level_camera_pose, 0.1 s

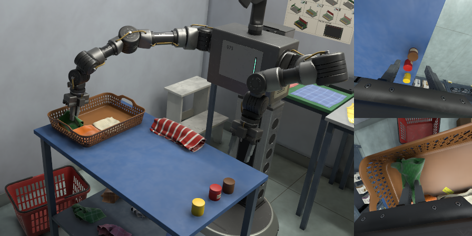R -422 899 1652, -15 99 -6, 65 15 74, 10. L 285 800 1256, -18 97 -19, 73 0 -69, 64. Base. Camera 947, 3 47 88, 100 -7 0
R394725663485599494565515574010 L571700564482597481573500431064 B500500500

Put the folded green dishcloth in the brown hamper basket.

R397726665489599498566509575005
